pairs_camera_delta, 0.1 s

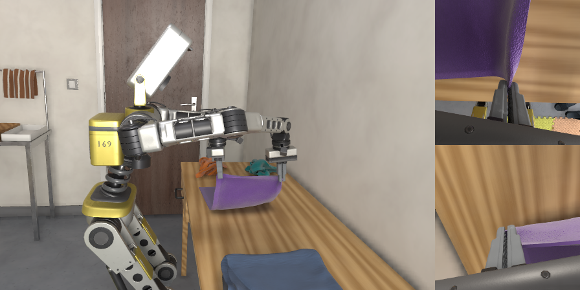R 249 128 1273, 7 96 26, -99 10 -13, 3. L 11 117 1283, 7 96 26, -5 26 -96, 4. Base. Camera 1363, 5 -97 -24

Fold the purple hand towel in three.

R: position x=-1 y=-23 z=-1 rotation rx=+0.4 ry=+0.4 rz=-1.5 grip=-2 | L: position x=-1 y=-28 z=+18 rotation rx=+0.5 ry=+5.0 rz=-0.2 grip=-4 | base forward=+0 left=+0 turn_left=+0.0
